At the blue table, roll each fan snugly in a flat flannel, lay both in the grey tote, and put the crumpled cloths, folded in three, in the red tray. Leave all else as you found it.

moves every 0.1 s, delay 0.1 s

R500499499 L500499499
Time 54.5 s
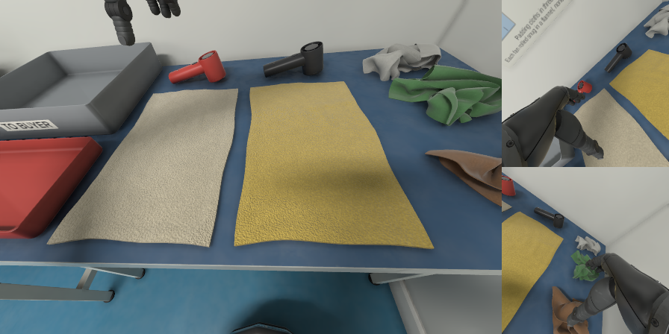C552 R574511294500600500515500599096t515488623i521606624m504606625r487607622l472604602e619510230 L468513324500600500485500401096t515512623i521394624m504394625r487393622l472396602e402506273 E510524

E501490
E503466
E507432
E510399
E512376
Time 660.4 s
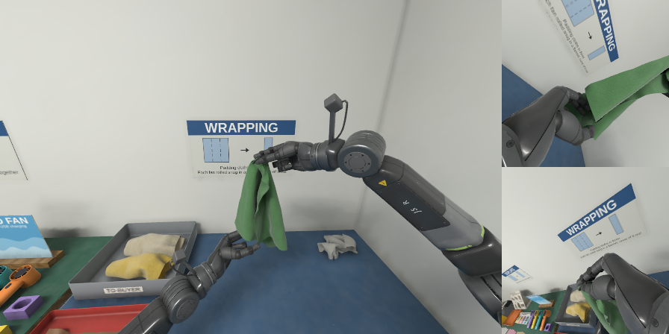C518 R507531361405531507508500600000t511547623i524550626m506560624r490543556l478541551e604565301 L503591356597481512512502401028t515475624i524431626m507431625r490460566l478461559e410623271 E497516

hold
hold
L500499499
L501499499500499500500
L501499498500497500500
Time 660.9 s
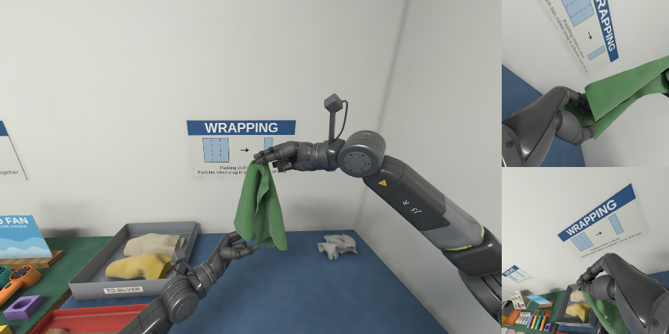C518 R507531361405531507508500600000t511547623i524550626m506560624r490543556l478541551e604565301 L503591356597481512512502401028t515475624i524431626m507431625r490460566l478461559e410623271 E497516

L502499497500495500500
L502500496500493500500
L503500496500491500500
L502501497499490500500
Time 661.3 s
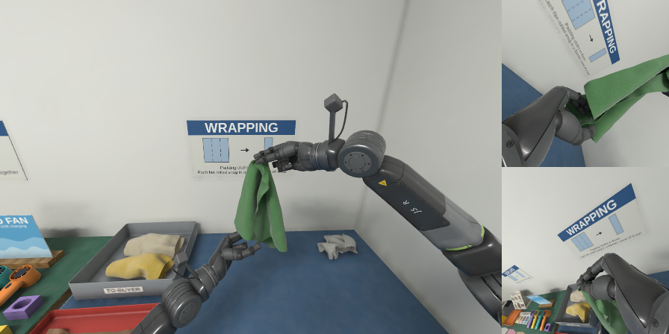C518 R507531361405531507508500600000t511547623i524550626m506560624r490543556l478541551e604565301 L504591356597481517518502402028t515475624i524431626m507431625r490460566l478461559e417629267 E497516

L502500497499489500500
L502501497499489500500
L502501497500490500500
L502501497500490500500
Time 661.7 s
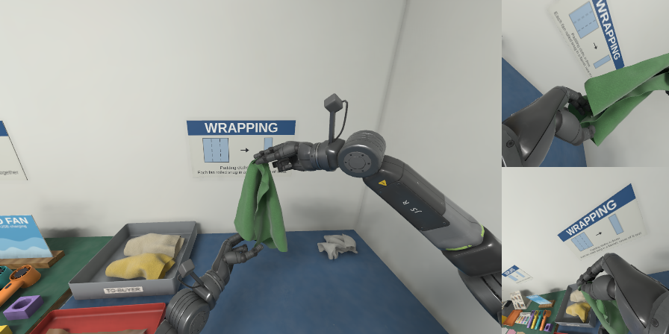C518 R507531361405531507508500600000t511547623i524550626m506560624r490543556l478541551e603565301 L505592356593482530531501405028t515475624i524431626m507431625r490460566l478461559e433638258 E497516

L501500497500490500500
L502500497499490500500
L501500497499491500500e531503485
L501500497499492500500
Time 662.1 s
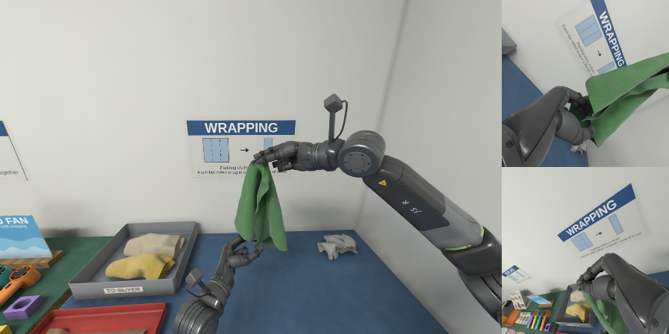C518 R507531361405531507508500600000t511547623i524550626m506560624r490543556l478541551e603565301 L505592356589482542543501410028t515475624i524431626m507431625r490460566l478461559e448642251 E497516

L500500498500495500500e513501493
Le505500497
hold
hold
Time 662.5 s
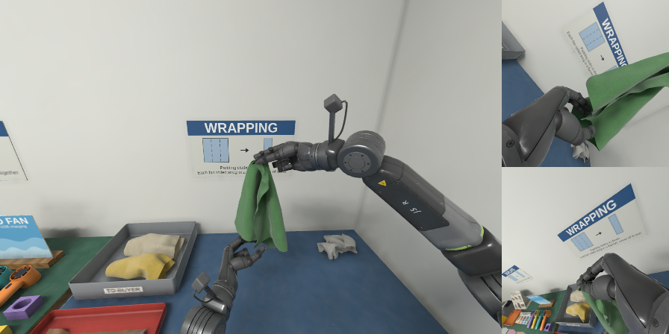C518 R507531361405531507508500600000t511547623i524550626m506560624r490543556l478541551e603565301 L505593356585483549550500413028t515475624i524431626m507431625r490460566l478461559e454642248 E497516

hold
hold
hold
hold
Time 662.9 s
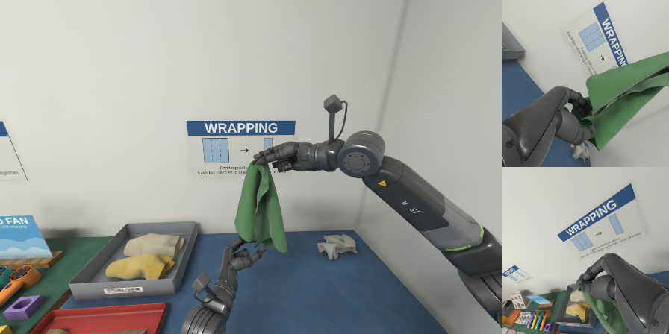C518 R507531361405531507508500600000t511547623i524550626m506560624r490543556l478541551e603565301 L506593356585483549550500413028t515475624i524431626m507431625r490460566l478461559e454642248 E497516

hold
hold
hold
hold
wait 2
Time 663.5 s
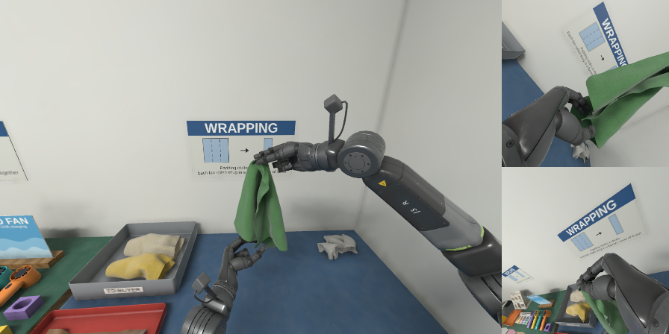C518 R507531361405531507508500600000t511547623i524550626m506560624r490543556l478541551e603565301 L506593356585483549550500413028t515475624i524431626m507431625r490460566l478461559e454642248 E497516

hold
hold
hold
L498498498
L498498497e495501501
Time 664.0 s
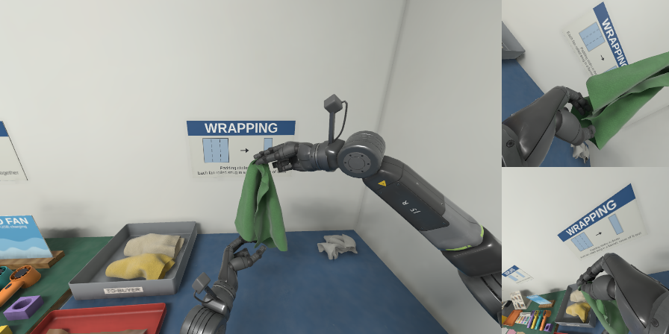C518 R507531361405531507508500600000t511547623i524550626m506560624r490543556l478541551e603565301 L506593356585483549550500413028t515475624i524431626m507431625r490460566l478461559e454642248 E497516

L497498497e492501502
L497497497e491500502
L497497497e492500502
L498497497e493500501
